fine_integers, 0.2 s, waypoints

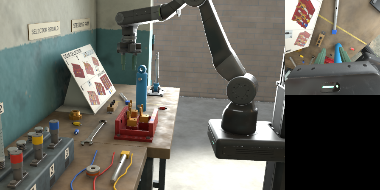R 560 -218 185, -2 21 -98, -88 -47 -8, 44. Base. Camera 415 1327 477, 5 -96 -27, -100 -6 3
55980,-21769,18492,-25504,15142,1858,4366,0,0,0

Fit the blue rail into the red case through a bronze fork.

56416,-22849,12680,-24733,16526,2656,4366,-10,9,0
